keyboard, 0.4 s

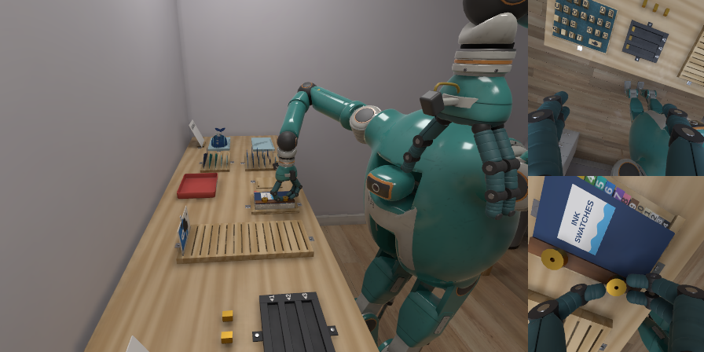R 86 532 996, 1 100 0, 83 -1 56, 25, tips 0 -22 130, 12 21 131, -12 20 131. L 266 174 381, 0 100 0, -34 0 94, 126, tips 0 75 145, 12 -74 147, -12 -74 147. Base. Camera 580, 0 40 92, 100 0 0

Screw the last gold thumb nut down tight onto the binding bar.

R> d2 w1 k1 q49 l1 x1
